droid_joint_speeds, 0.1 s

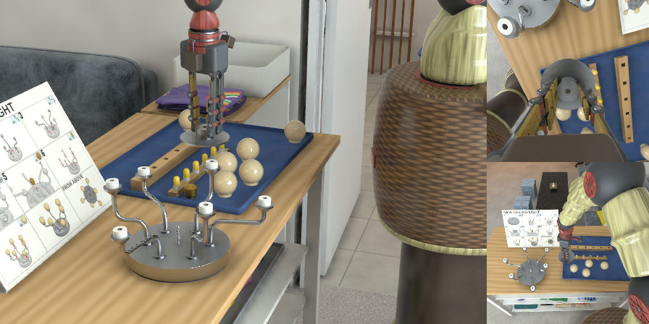R joints -4 20 33 95 -1 32 -53, 569 35 1050, 0 -1 -100, 85 -53 1, 36. Torso joints 411. Base. Camera 436 1673 1602, 3 -93 -36, -100 -3 0

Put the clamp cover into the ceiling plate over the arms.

[-0.44, 0.04, -0.09, -0.14, 0.01, 0.16, -0.08, 0.81, 0.000, 0.000, 0.000, 0.00]
